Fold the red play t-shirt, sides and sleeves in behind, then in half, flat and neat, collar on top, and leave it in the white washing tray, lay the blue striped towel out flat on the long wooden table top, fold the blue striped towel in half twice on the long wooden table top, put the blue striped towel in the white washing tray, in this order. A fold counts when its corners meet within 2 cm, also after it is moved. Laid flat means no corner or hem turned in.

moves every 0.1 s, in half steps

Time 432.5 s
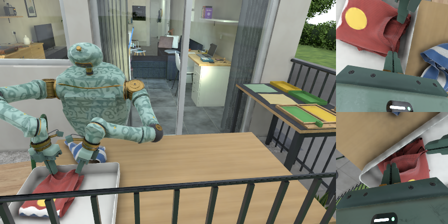C527 R386661421516599497597484480002e314592454 L410661421457589485490512599002e489638467

R500510503 L501512504
R500504503 L500506503
hold
hold
hold
hold
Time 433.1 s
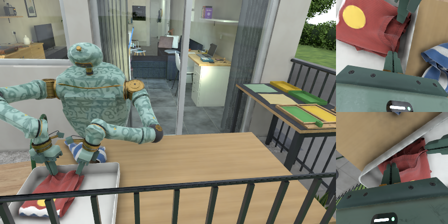C527 R386662421515599497597484480002e314593454 L410662421457589485490512599002e489639468

R500494500 L502488503503502500500
R500488500 L504476505506502501500
R498482501 L504468505507502500500
R498480501 L503468508510502500500
R498482501 L503472508510502500500
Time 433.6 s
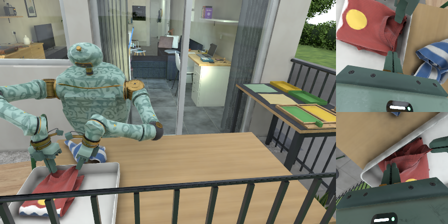C527 R386659421515599497597484480002e314591455 L410656422456590491491506599002e490634466

R500486500 L505478506510502500500
R498494501 L504488509510502500500
L504500509510502500500
R497504502501500502500 L504508509510502500500
R497506502 L503510510508502501500
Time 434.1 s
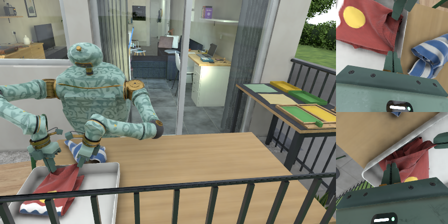C527 R385659421515599497597485480002e314591455 L411655424456590500493497600002e490631465

R497506502 L502512509507502500500
R497506502500500503500 L502514506506502501500
R497506502 L501514504
R500506503 L501516502503500500500
R500508503 L501516502
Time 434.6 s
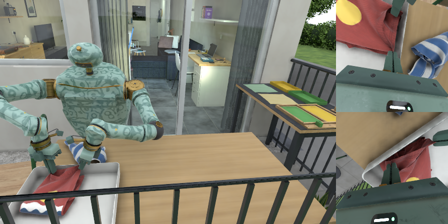C527 R385661421513599497597486480002e314591455 L412659425456590504494493600002e490633466

R498510501501500502500 L498518501
R498510501 L498518501
R500508500 L501516502502500499500e494516505
R500508500498500501500 L501512502e494514505
R500506503 L498510501e497508502
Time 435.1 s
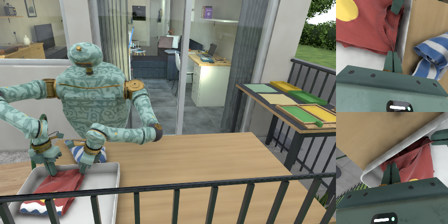C527 R384663421512599497597487480002e315592454 L412664425456590505494492599002e489637467

R500502503
L500500500
hold
hold
R500498500500500500510 L502498499500500500510
R500498500500500500516 L502498496500500500512
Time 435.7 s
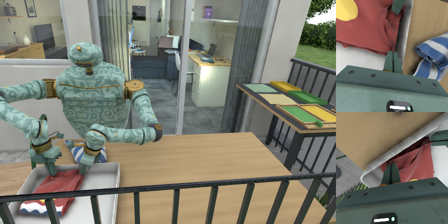C527 R384663421512599497597488480007e315593454 L412664425456590505494492599007e489637467

L500498493
R500498503500500500510 L500498493500502500507
L501498494
R500496503 L502496496
R500488500 L505492496
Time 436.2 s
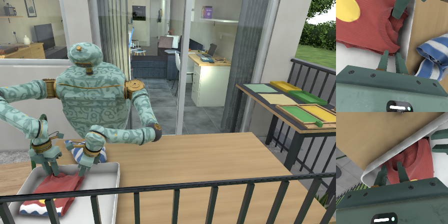C527 R384663421512599498597488480028e315592454 L412664423456590505495492600021e488636466

R500480500500500500504 L506484498499498498505
R497472500 L510474500496498498500
R497464500500500500503 L513466501496500498503
R497460500 L513462501498500497500
R496460498500500500507 L512462499496498495508
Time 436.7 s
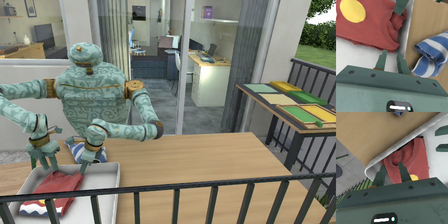C527 R384656421512599497597488480035e314588455 L415657422458591503494494600029e490631465

R493462498498504501500 L509462498495498494500
R495462496498510501507 L508462497493500490508
R495462494497518502500e500470510 L509460496493500488500
R493460490494526502507 L510458493494498485509
R492460489492530503500 L508456491493498483500
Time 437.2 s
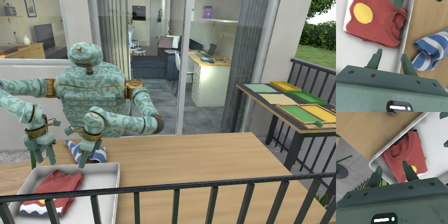C527 R382646419510599494594488468056e314581457 L417647421467594497492500600054e490621462

R491460487492532503507 L507458492493498483508
R492464489492532503500 L508462491491498484500
R493468490494532502507 L508464491491500484509
R492472493495526504500 L505468494493500488500
R494480495497518502500 L502476496496498491500
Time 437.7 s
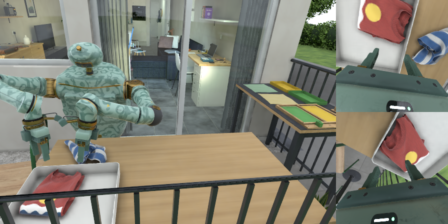C527 R380637416505599486583488445070e315576459 L419638419480597490492508599071e487610460

R498488497496510501500 L503488498498498494500
hold
R500498500500500500500
hold
hold
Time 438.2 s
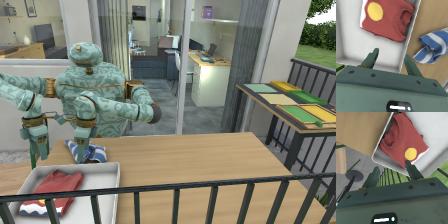C527 R380635415504599484579487440070e315575460 L420636418483598489491510599071e487607459

L497498520500508500497
L497496540502518499495e510504503
L496494555502524496500e511502505
L495496564502528496497
L493496572504532495500
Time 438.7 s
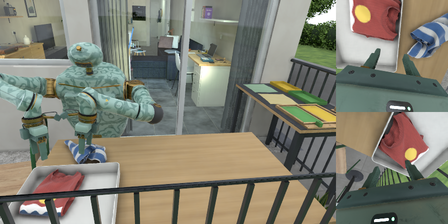C527 R380635415504599484579487440070e315575460 L418635429484598492508509599063e489608460

L494496576504532495500
L494496574505532496500
L493496572505530496496
L493500568504528495500
L493504565504528495500e496500498
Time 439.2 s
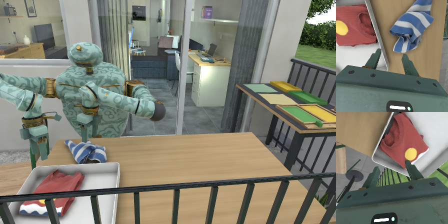C527 R380635415504599484579488440070e315575460 L417634448487599499536505593059e491605461

L491508566503528498500e493506498
L491510566503526498496e492506496
L491512566502526496500e488504494
L492514563502524496500
L491514556503522498500
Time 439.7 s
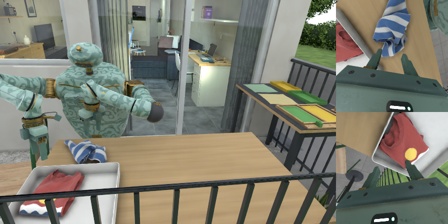C527 R380635415504599484579488440070e315575460 L415637465490599504557503582055e489606460

L492514550503520498496
L494512542503516498500
L496508532502512499500
L499504518
hold
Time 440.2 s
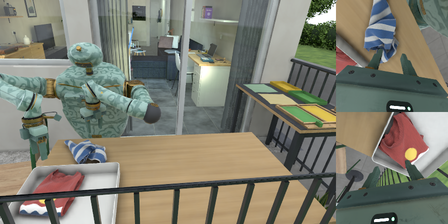C527 R380635415504599484579488440070e315575460 L414640474492600506568501574051e486607459

hold
hold
L495510496500498497496
L488522491500494493492
L485530486498490491500e474516492
L484534485498488491496
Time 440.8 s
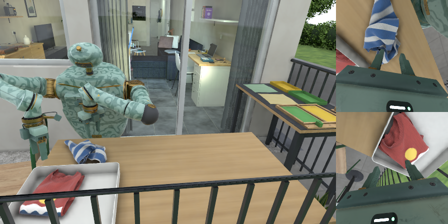C527 R380635415504599484579488440070e315575460 L412644473496600506565498576043e483609458

L485536486498490494500
L487536489499492496500
L492532493
L496530495
L498528497
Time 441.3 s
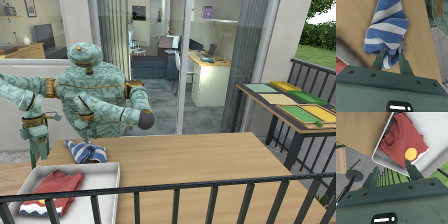C527 R380635415504599484579488440070e315575460 L409653470500600506560495580039e479615457

L499526498497500500497
L499522498
L497516500500500500500
L498508501
L500502500
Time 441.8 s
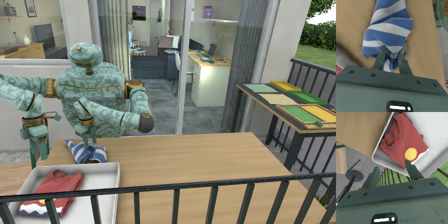C527 R380635415504599484579488440070e315575460 L408659469500600505560496580036e479619458

hold
hold
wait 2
L502508503500500500497
L505516504500500500495
L505520504e503528508
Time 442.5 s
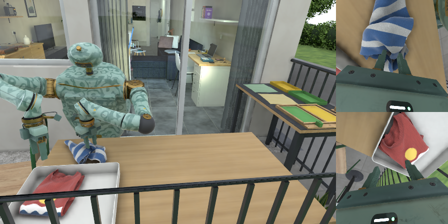C527 R380635415504599484579488440070e315575460 L409661469500600506560496580031e480621458

L504522502e503528508
L501520502
L501516502
L500510500
L501508502
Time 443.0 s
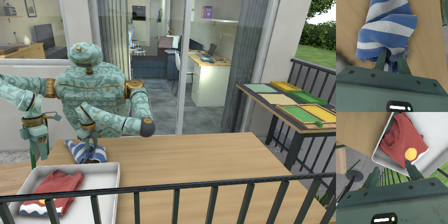C527 R380635415504599484579488440070e315575460 L409666469500600506560496580031e480626460

hold
hold
hold
L498498501500500500490
L498500501500500500490
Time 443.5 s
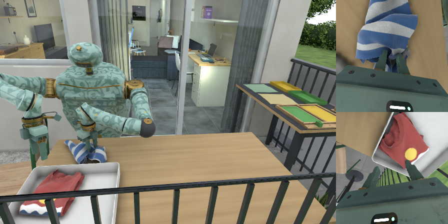C527 R380635415504599484579488440070e315575460 L409667469500600506560496580021e480627460

L500500500500500500504
hold
hold
L498498501500500500490
L498498501500500500490
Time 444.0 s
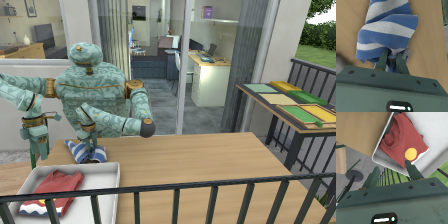C527 R380635415504599484579488440070e315575460 L409667469500600506560496580015e480627460

hold
L500500500498500501504
L500500500498500501496
L500500500500500500491
hold
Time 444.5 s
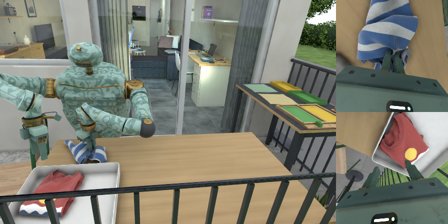C527 R380635415504599484579488440070e315575460 L409667469499600505560496580009e480627460

L498498501500500500503
L498498501500500500497
hold
L500500500
L500500500500500500505
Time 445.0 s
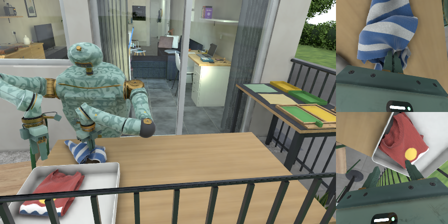C527 R380635415504599484579488440070e315575460 L409667469500600505560496580003e480627460

hold
L500498500500500500495
hold
hold
hold
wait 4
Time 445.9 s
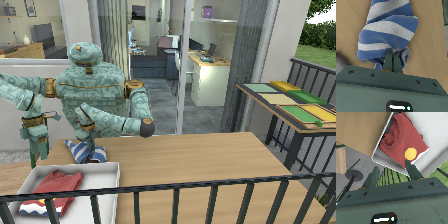C527 R380635415504599484579488440070e315575460 L409667469499600506560496580003e480627460

L501488502498498501500
L503478500498496501500
L506468501497494502500
L507460500497494502500
L506456498497492502500e509466496
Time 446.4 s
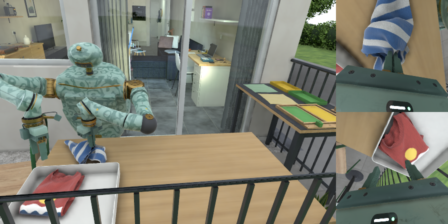C527 R380635415504599484579488440070e315575460 L410659468497600503556499583003e482621459

L506454498497492502500e508466497
L507458500497492502500
L507460500497492502500
L504466499498494501500
L503474500498496501500
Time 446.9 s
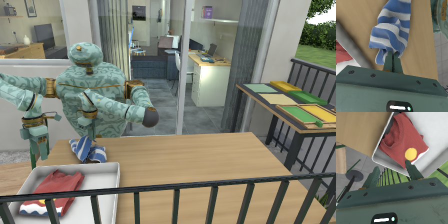C527 R380635415504599484579488440070e315575460 L412649468495600500550502586003e484612459

L501486502
hold
hold
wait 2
R494488505503506490497 L503472498496492505500
R488478507507512482500 L504444495493486510500
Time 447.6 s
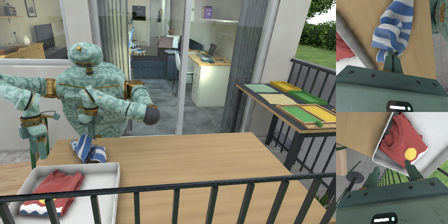C527 R379634416508599486577485438067e314575460 L412644467493600498547505588003e485609459

R480470507509516476496 L502426493489484513500e520454507
R480468507511518472496 L504420492488482514500e520450510
R482468506512520469500 L506420491487482512500e522444513
R483464507512520469500 L506420491487484512500e519444516
R484464509511518472500 L507422492487486512500e520450517
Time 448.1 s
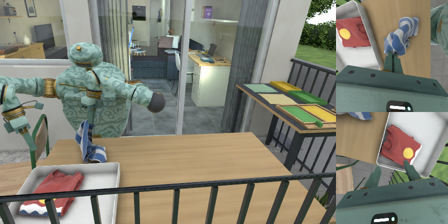C527 R374625417532595492559474424063e300579464 L413623465482597484531521593003e491594462

R487466509513518471496 L508422491487486512500e519454519
R490466510513518471500 L507422490487486512500
R491464512511516472500 L507418490485488513500
R496468515513514473500 L508420491482488513500
R499470516513512473500 L512418489482488513500
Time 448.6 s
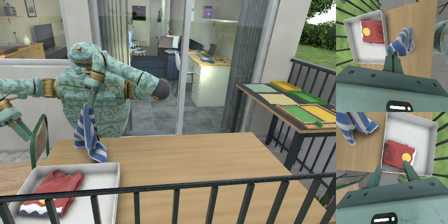C527 R372616420554584497540471413059e290584469 L416602462473591468517537592003e496582468

R499472518513512473500 L512416489482488513500
R499472523513512473497 L512420489482488513500e513466525
R499472526513510473500 L513420491481490511500e508470521
R499470526514510475500 L513420491483490510500e508470521
R500470527514510475500 L514420492483490510500e507470522
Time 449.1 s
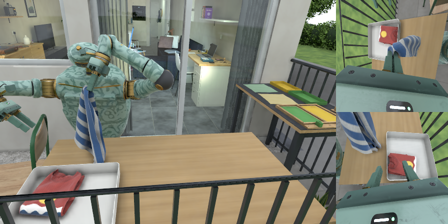C527 R371609426572569499524474406056e283590475 L419580459468582452503551586003e499572475

R500472530512510476500 L514422492481490511500
R500472530512510476500 L516418491481492511500
R500472530512508476497 L518418494481492511500
R500474530512508476500 L520414493480492510500
R500476530512508479500 L521414492480492510500
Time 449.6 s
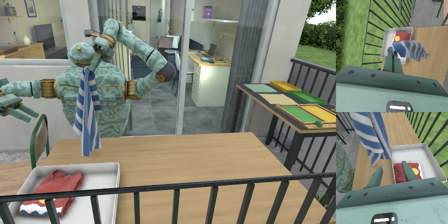C527 R371602434585552500511481402053e276596481 L424558457465569437492565576003e501565481

R499476528510508480500 L524414492480492510500e499480516
R500478527510506480500 L525414494480492510500
R499480526510506483500 L522418493480494510500
R498482524508506484497 L521424495482494509500
R498482521508504484500 L521430495484494509500
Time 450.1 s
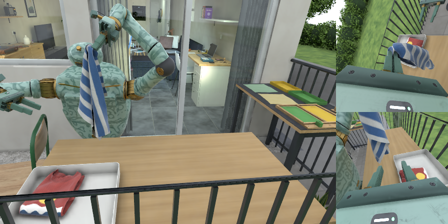C527 R371597441593538498502489401050e270599488 L430537455463554424481575563003e500559486

R499484518508504487500 L518438497486494508500
R501486514505504489500 L515450497488496507500
R501490512504502492500 L510462497491496504500e490496497
R500494507504502495500 L507478500494498502500e492498496
L502492499
